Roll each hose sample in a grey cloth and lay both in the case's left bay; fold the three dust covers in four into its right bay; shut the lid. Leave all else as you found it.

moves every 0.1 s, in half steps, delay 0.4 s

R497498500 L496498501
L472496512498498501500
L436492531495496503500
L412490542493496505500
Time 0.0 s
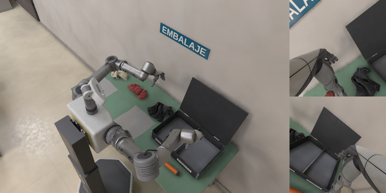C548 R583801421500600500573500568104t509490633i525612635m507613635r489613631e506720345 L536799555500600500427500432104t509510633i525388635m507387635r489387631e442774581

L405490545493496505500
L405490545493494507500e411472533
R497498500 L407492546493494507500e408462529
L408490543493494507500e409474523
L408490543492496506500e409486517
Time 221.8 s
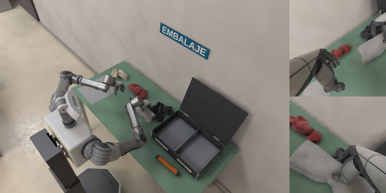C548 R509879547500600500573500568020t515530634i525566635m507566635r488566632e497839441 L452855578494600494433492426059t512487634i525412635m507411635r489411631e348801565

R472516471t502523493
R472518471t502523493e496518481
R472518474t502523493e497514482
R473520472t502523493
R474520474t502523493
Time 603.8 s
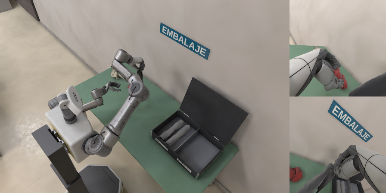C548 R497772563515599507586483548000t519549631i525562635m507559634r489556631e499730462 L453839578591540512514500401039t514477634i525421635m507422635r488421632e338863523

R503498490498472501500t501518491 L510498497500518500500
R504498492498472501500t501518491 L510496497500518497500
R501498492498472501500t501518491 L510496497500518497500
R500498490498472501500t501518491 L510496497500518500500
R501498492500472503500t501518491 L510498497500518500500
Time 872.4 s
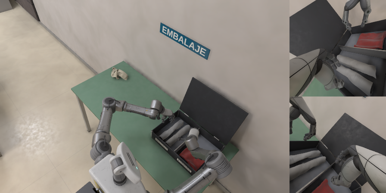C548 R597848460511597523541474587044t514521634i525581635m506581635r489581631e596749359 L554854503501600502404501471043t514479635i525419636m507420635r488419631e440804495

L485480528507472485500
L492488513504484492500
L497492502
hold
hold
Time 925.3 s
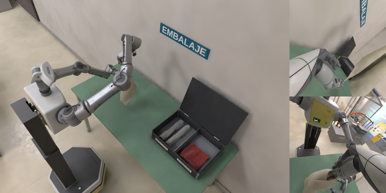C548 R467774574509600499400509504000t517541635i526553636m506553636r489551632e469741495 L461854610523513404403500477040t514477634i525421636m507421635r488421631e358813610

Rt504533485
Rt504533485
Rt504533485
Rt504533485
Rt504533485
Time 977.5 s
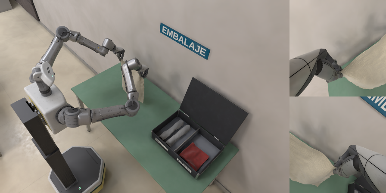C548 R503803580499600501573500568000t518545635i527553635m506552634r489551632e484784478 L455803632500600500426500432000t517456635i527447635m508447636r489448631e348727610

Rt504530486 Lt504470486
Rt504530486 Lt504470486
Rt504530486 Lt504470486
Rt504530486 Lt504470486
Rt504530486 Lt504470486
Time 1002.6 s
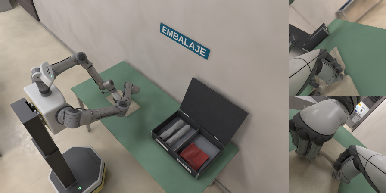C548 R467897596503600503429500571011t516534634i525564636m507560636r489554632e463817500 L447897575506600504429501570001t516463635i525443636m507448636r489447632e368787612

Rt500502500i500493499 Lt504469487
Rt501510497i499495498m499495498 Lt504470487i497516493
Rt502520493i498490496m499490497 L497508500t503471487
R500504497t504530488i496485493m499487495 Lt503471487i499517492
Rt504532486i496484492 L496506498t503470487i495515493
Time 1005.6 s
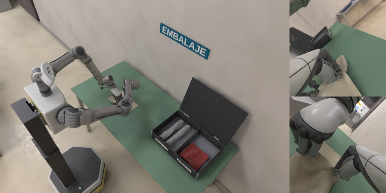C548 R467881596504600501429502570000t517539635i518555635m506553636r489551631e469810496 L446880575506600504429501571000t517459634i522445635m506447636r489448632e366771613

R499480498t504531487e500486507 L496482498t503471487
R499456498500502500500t504531487e508472501 L497458500t503471487
R499442496t504531487 L499444498501502502500t503471487
R499440496501502502500t504531487 L498442497t503471487
R500442497t504531487 L499442498t503471487
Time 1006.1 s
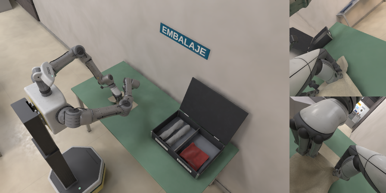C548 R467880596503600501429502570000t517539635i518555635m506553636r489551631e470808496 L446879575506600504429501571000t517459634i522445635m506447636r489448632e366769613

R499442498501502502500t504531487 L497442500500502500500t503471487
R499440498t504531487 L497442500t503471487
R499440498502502499500t504531487 L497444500501502502500t503471487
R499440496502504499500t504531487 L497444500501502502500t503471487
R499440496t504531487e507468500 L499442498t503471487
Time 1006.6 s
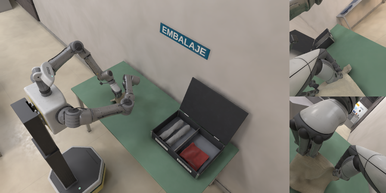C548 R468865596503600502430501572000t517539635i518555635m506553636r489551631e474801493 L446865576506600505430500571000t517458634i522445635m506447636r489448632e365754611

R509444491t504531487e507466503 L509444491t503471487
R521450485t504531487 L520450483t503471487
R528452480t504531487 L528454480t503471487
R531454478t504531487 L529454479t503471487
R531452478t504531487 L531454478500502500500t503471487
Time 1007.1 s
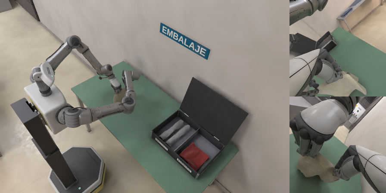C548 R468849596503600503432500573000t517539635i518555635m506553636r489551631e477792491 L447849576505600505431500573000t517458634i522445635m506447636r489448632e365740607

R528452478t504531487 L528454478t503471487
R527452479t504531486 L527454479t503471487
R529452479t504531486 L528454480t503471487
R534464479t504531487i502482493 L532462480t503471487
R537478476t504531487 L536476475t503471487
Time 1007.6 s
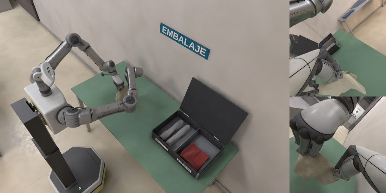C548 R476837591503600503432500573000t517539635i518555635m506553636r489551631e480786486 L455837571505600505432500573000t517458634i522445635m506447636r489448632e370730597

R540486474t504531486e503488493 L540486474t503471487
R542488476t504530487 L543488474t503471487
R542486476t503529487i493487494 L540488474t503471487
R540486474t503529487 L539488475t503471487
R539486472t503529487 L539486475t503471487
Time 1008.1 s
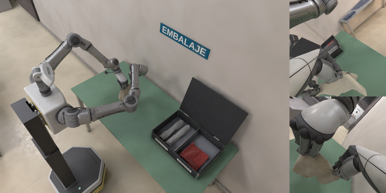C548 R486828585503600503432500573000t517542634i528552635m506551635r489551631e482781482 L464828565505600505432500573000t517458634i522445635m506447636r489448632e377727587

R539486475t503527487i495483492 L539486475t503471487e533524477
R526490482t503526488i496482492 L526492482t503471487e522524489
R508496494500500500500t503526488 Lt503471487
Rt503526488m500495497 L496498501t503471487
Rt503526488 Lt503471487
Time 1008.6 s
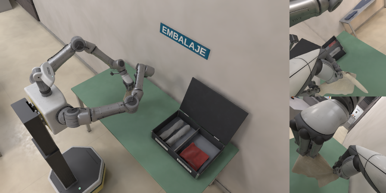C548 R498825578503600503432500573000t518545634i525555636m506549634r489551631e483779480 L477825558504600505432499573000t517458634i522445635m506447636r489448632e385729578

R494496499t503526488 Lt503471487
Rt503526488 Lt503471487
Rt503526488 Lt503471487
Rt503526488 L497498500t503471487
Rt503526488 Lt503471487
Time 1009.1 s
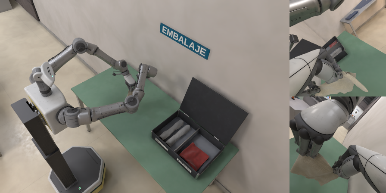C548 R501824576502600503432500573000t518546634i526555636m507548634r489551631e483779479 L479824557505600505432500573000t517458634i522445635m506447636r489448632e386730578

Rt503526488 Lt503471487
Rt503526488 Lt503471487
Rt503526488 Lt503471487
Rt503526488 Lt503471487
Rt503526488 Lt503471487
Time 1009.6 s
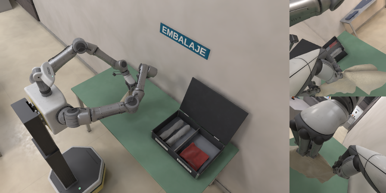C548 R501824576502600503432500573000t518546634i526555636m507548634r489551631e483779479 L480824556505600505432500573000t517458634i522445635m506447636r489448632e386730578

Rt503526488 Lt503471487
Rt503526488 Lt503471487
Rt503526488 Lt503471487
Rt503526488 Lt503471487
Rt503526488 Lt503471487
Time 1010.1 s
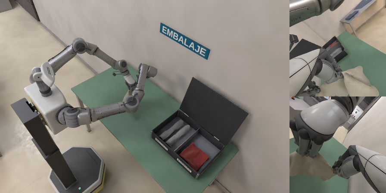C548 R501824576502600503432500573000t518546634i526555636m507548634r489551631e483779479 L480824556505600505432500573000t517458634i522445635m506447636r489448632e386730578

Rt503526488 Lt503471487
Rt503526488 Lt503471487
Rt503526488 Lt503471487
Rt503526488 Lt503471487
Rt503526488 Lt503471487
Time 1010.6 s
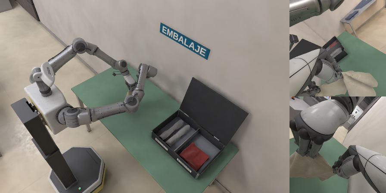C548 R501824576502600503432500573000t518546634i526555636m507548634r489551631e483779479 L480824556505600505432500573000t517458634i522445635m506447636r489448632e386730578

Rt503526488 Lt503471487
Rt503526488 Lt503471487
Rt503526488 Lt503471487
Rt503526488 Lt503471487
Rt503526488 Lt503471487
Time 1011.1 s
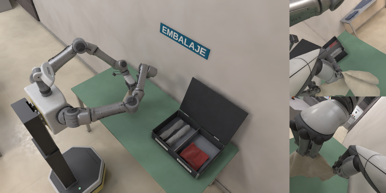C548 R501824576502600503432500573000t518546634i526555636m507548634r489551631e483779479 L480824556505600505432500573000t517458634i522445635m506447636r489448632e386730578

Rt503526488 Lt503471487
Rt503526488 Lt503471487
Rt503526488 Lt503471487
Rt503526488 Lt503471487
Rt503526488 Lt503471487
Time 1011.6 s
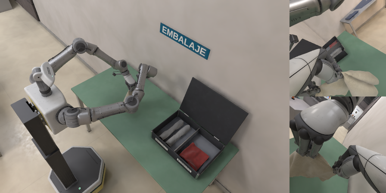C548 R501824576502600503432500573000t518546634i526555636m507548634r489551631e483779479 L480824556505600505432500573000t517458634i522445635m506447636r489448632e386730578

Rt503526488 Lt503471487
Rt503526488 Lt503471487
Rt503526488 Lt503471487
Rt503526488 Lt503471487
Rt503526488 Lt503471487
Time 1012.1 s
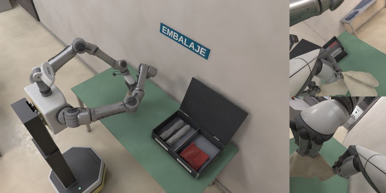C548 R501824576502600503432500573000t518546634i526555636m507548634r489551631e483779479 L480824556505600505432500573000t517458634i522445635m506447636r489448632e386730578

Rt503526488 Lt503471487
Rt503526488 Lt503471487
Rt503526488 Lt503471487
Rt503526488 Lt503471487
Rt503526488 Lt503471487
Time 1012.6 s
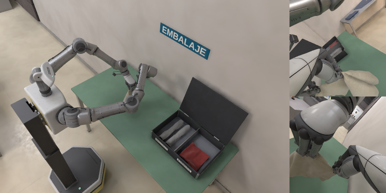C548 R501824576502600503432500573000t518546634i526555636m507548634r489551631e483779479 L480824556505600505432500573000t517458634i522445635m506447636r489448632e386730578

Rt503526488 Lt503471487
Rt503526488 Lt503471487
Rt503526488 Lt503471487
Rt503526488 Lt503471487
Rt503526488 Lt503471487
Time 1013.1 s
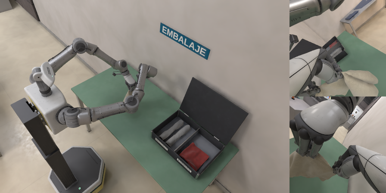C548 R501824576502600503432500573000t518546634i526555636m507548634r489551631e483779479 L480824556505600505432500573000t517458634i522445635m506447636r489448632e386730578

Rt503526488 Lt503471487
Rt503526488 Lt503471487
Rt503526488 Lt503471487
Rt503526488 Lt503471487
Rt503526488 Lt503471487
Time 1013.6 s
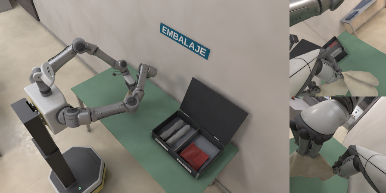C548 R501824576502600503432500573000t518546634i526555636m507548634r489551631e483779479 L480824556505600505432500573000t517458634i522445635m506447636r489448632e386730578

Rt503526488 Lt503471487
Rt503526488 Lt503471487
Rt503526488 Lt503471487
Rt503526488 Lt503471487
Rt503526488 Lt503471487
Rt503526488 Lt503471487
Rt503526488 Lt503471487
Rt503526488 Lt503471487
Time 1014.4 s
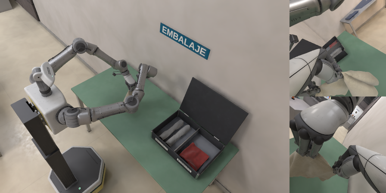C548 R501824576502600503432500573000t518546634i526555636m507548634r489551631e483779479 L480824556505600505432500573000t517458634i522445635m506447636r489448632e386730578

Rt503526488 Lt503471487
Rt503526488 Lt503471487
Rt503526488 Lt503471487
Rt503526488 Lt503471487
Rt503526488 Lt503471487
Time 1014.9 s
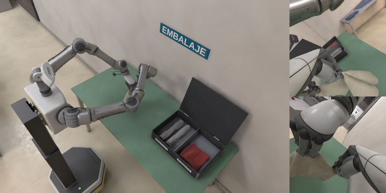C548 R501824576502600503432500573000t518546634i526555636m507548634r489551631e483779479 L480824556505600505432500573000t517458634i522445635m506447636r489448632e386730578

Rt503526488 Lt503471487
Rt503526488 Lt503471487
Rt503526488 Lt503471487
Rt503526488 Lt503471487
Rt503526488 Lt503471487
Rt503526488 Lt503471487
Rt503526488 Lt503471487
Rt503526488 Lt503471487
Rt503526488 Lt503471487
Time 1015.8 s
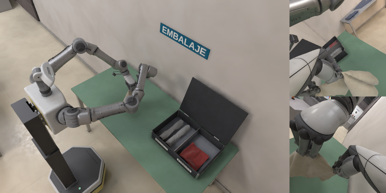C548 R501824576502600503432500573000t518546634i526555636m507548634r489551631e483779479 L480824556505600505432500573000t517458634i522445635m506447636r489448632e386730578

Rt503526488 Lt503472488m499509495
Rt503526488 L496498501t501483492i501507496m500501497r500493501
Rt503526488 Lt499502498i503490500m500487499r500484501e503514508
Rt503526488 Lt498515500i503481501m501479500r500480501
Rt503526488 Lt497519501i501480500m500480500r500487499
Rt503526488 Lt497516501m500486500r500490499
Rt503526488 Lt499506500i500495500m500495500r500494499
Rt503526488
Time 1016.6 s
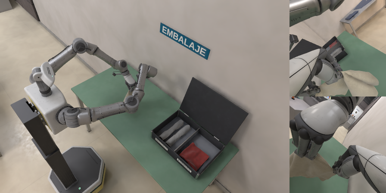C548 R501824576502600503432500573000t518546634i526555636m507548634r489551631e483779479 L480824556505600505432500573007t517460633i525437635m506437635r489435632e386731579

Rt503526488 Li500501500
Rt503526488 L497498502
R496496501t503526488 L495496503e503514508
Rt503526488
Rt503526488
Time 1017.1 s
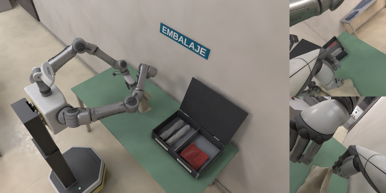C548 R501824576502600503432500573000t518546634i526555636m507548634r489551631e483779479 L480824556505600505432500573035t514475634i525424636m507424635r489424631e385731579

Rt503526488
Rt503526488 L496498501
R496496501t503526488
Rt503526488
Rt503526488 L494496502
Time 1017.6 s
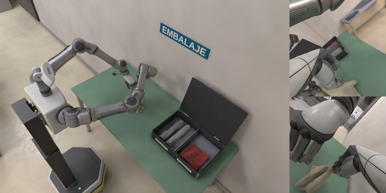C548 R501824576502600503432500573000t518546634i526555636m507548634r489551631e483779480 L479824557505600505432500573034t514475634i525425635m507424635r489424631e385731580

R494496499498500501500t503526488 L492496506497498500500i500499500m500499500r500499500
R493488497498496501500t503526488 L482492515488492501500
R495480496498492501500t503526488 L468490525481488504500
R493476497498492501500t503526488 L463490531476486505500
R493476497498492501500t503526488 L463490534475484506500
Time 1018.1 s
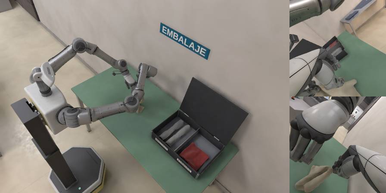C548 R501824576502600502432500573000t518546634i526555636m507548634r489551631e483779480 L479824558505600504431500573034t514475634i525424635m507424635r489424631e384731581

R494478495498490501500t503526488 L463490531475484506500
R495478493498490501500t503526488 L465490530476484505500
R495478493498492501500t503525488 L465492530477484506500
R495478493498492501500t503525488 L465492530477486506500
R495478493498490501500t503525488 L463492531476486505500
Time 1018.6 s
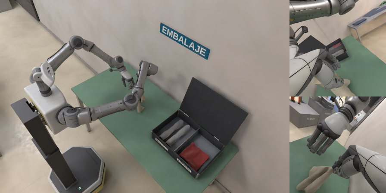C548 R500818576501600501426500567000t518546634i526555636m507548634r489551631e482776483 L470821565502599483422512561035t514475634i525424635m507423635r489423631e375733594

R492478496498490501500t503525488 L466492531475484506500
R486478498497486500500t503525488 L478500531475484506500
R482480495499482498500t503525488 L490508531476486505500
R481482494500482500500t503525488 L493512532475486506500
R478482493500482500500t503525488e490488524 L494512529475484506500
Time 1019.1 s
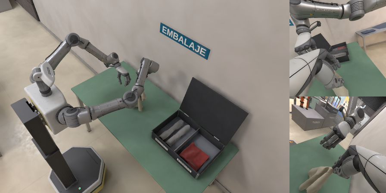C548 R500813574499600500421500561000t518546634i526555636m507548634r489551631e481773486 L462819572501592462413520545035t514475634i525424635m507423635r489423631e364736605

R478482493500480500500t503525488e487484524 L495512528476484507500e487550526
R478482493500480500500t503525488 L494510529476484507500e488552525
R478482496498482501500t503525488 L492512530476484505500e489544520
R478480496498482501500t503525488 L492512530476484505500
R478480493500480500500t503525488 L494512529475484506500
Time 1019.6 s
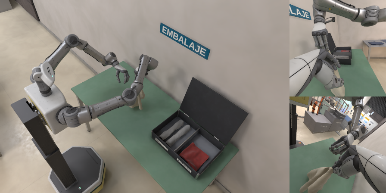C548 R496808573500600500411500546000t518546634i526555636m507548634r489551631e479770489 L460822580503581441407523527035t514475634i525424635m507423635r489423631e359746613

R480482492500480500500t503525488 L492512527475484506500
R481482494500482500500t503525488 L492512527476484505500
R478482493500482500500t503525488 L492512527476484505500
R478482493500480500500t503525488 L492512527475484506500
R479482495500480500500t503525488 L492512527475484506500
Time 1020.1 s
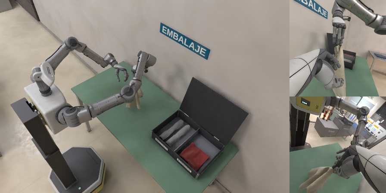C548 R491804573500600500404500529000t518547634i526555636m507548634r489551631e477767493 L459825588509565425403522507035t514475634i525424635m507423635r489423631e355756618

R481482494500482500500t503525488 L494512526475484506500
R480482492498482501500t503525488 L494512526475484506500
R478482493498480501500t503525488e482478523 L493512525476484505500
R478480493500480500500t503525488e482468520 L491512526476484505500
R480480492500482500500t503525488e481470518 L491514526476484507500
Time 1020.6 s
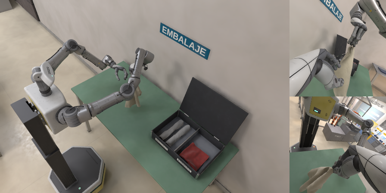C548 R486799572500600500401500511000t518547634i526555636m507548634r489551631e476765496 L458828596518546413402516488035t514475634i525424635m507423635r489423631e351765621

R480482492500482500500t503525488e481476518 L491514526476486507500
R480480492500480500500t503525488e482484520 L494510526475484506500
R483484493500482500500t503525488e483488522 L493510522478486503500
R488490494t503525488e489496520 L495506511487492502500
R495496496t503525488
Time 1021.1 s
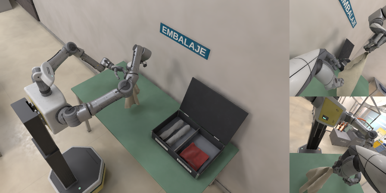C548 R481795571500600500400500493000t518547634i526555636m507548634r489551631e473758498 L457831603529526408404505471035t514475634i525424635m507423635r489423631e347772624

Rt503525488
Rt503525488
Rt503525488
Rt503525488
R497498495t503525488 L499496496
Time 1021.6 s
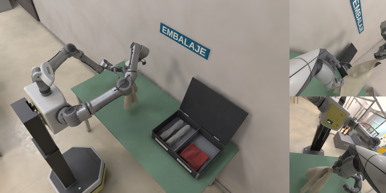C548 R479793570500600500401500485000t518547634i526555636m507548634r489551631e472757499 L456832607535517408407500464035t514475634i525424635m507423635r489423631e345776624

Rt503525488
R497498495t503525488
Rt503525488
Rt503525488
Rt503525488
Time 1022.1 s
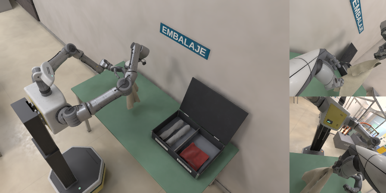C548 R479793570500600500401500485000t518547634i526555636m507548634r489551631e472757499 L456832607535517408407500464035t514475634i525424635m507423635r489423631e345776624

Rt503525488
Rt503525488
Rt503525488
Rt503525488
Rt503525488
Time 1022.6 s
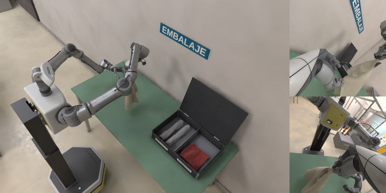C548 R478793570500600500401500485000t518547634i526555636m507548634r489551631e472757499 L456832607535517408407500464035t514475634i525424635m507423635r489423631e345776624

Rt503525488
Rt503525488
Rt503525488
Rt503525488
Rt503525488
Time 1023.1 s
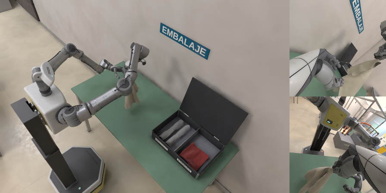C548 R478793570500600500401500485000t518547634i526555636m507548634r489551631e472757499 L456832607535517408407500464035t514475634i525424635m507423635r489423631e345776624

Rt503525488
Rt503525488
Rt503525488
Rt503525488
Rt503525488
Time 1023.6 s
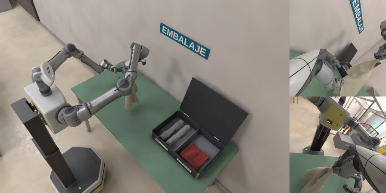C548 R478793570500600500401500485000t518547634i526555636m507548634r489551631e472757499 L456832607535517408407500464035t514475634i525424635m507423635r489423631e345776624

Rt503525488
Rt503525488
Rt503525488
Rt503525488
Rt503525488
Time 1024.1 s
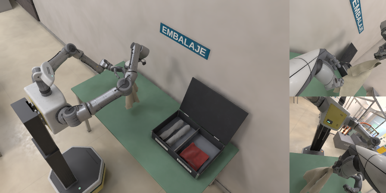C548 R478793570500600500401500485000t518547634i526555636m507548634r489551631e472757499 L456832607535517408407500464035t514475634i525424635m507423635r489423631e345776624

Rt503525488
Rt503525488
Rt503525488
Rt503525488
Rt503525488
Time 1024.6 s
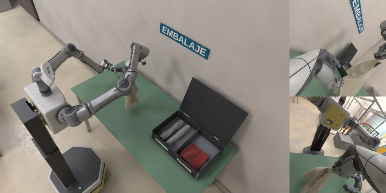C548 R478793570500600500401500485000t518547634i526555636m507548634r489551631e472757499 L456832607535517408407500464035t514475634i525424635m507423635r489423631e345776624

R497498495500504500500t503525488 Lt500499500r500501500
R497498495500512500500t503525488 L501496494500498500500t500495500i500502500m500502500
R499498496500520500500t503525488 L503496493500496500500t500499500i500499500m500501500
R499498496500522500500t503525488 L501496492500496500500t500501500i500501500
R498500494500522500500t503525488 L503496493500496500500
R497500495502522499500t503525488 L503496493500494500500
R498498497502522499500t503525488 L503496493
R498496497500522500500t503525488 L503496493500496500500
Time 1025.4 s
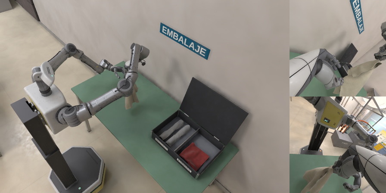C548 R478793570500600499400500496000t518547634i526555636m507548634r489551631e475757495 L457832606537517408407500463032t515472634i525424635m507424635r489424631e345776625

R498498497501522502500t503525488 L503496493500496500500
R498498497501522502500t503525488e506498481 L501496494500496500500
R499498496500522500500t503525488 L503496493500496500500
R498498497500522500500t503525488 L503496493499496498500
R498498497502522499500t503525488 L503496493499496498500e509504499
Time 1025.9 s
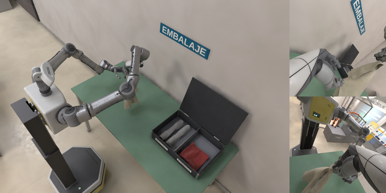C548 R478793570500600499401500517000t518547634i526556636m507548634r489551631e478758488 L458831605540517410409499459034t514475634i525425635m507424635r489424631e343776625

R498498497502522499500t503525488 L503498493500496500500
R499498496501522502500t503525488 L503496493500496500500
R498498497501522502500t503525488 L503496493500496500500
R498498497500522500500t503525488 L503496493500496500500
R498498497500522500500t503525488 L501498494500496500500
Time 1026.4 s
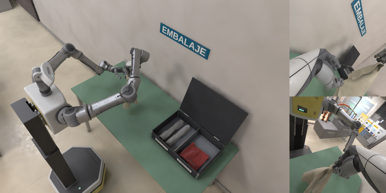C548 R478793570501600499407501537000t518547634i526556636m507548634r489551631e481757481 L460831604544516411410500456034t514475634i525425635m507424635r489424631e343776625

R498498497502522499500t503525488e505496482 L501496494500496500500
R498498497502522499500t503525488 L503496493500494500500
R498498497500522500500t503525488 L503496493
R498498497500522500500t503525488 L502496496499496498500
R497498500500522500500t503525488 L504496495499496498500
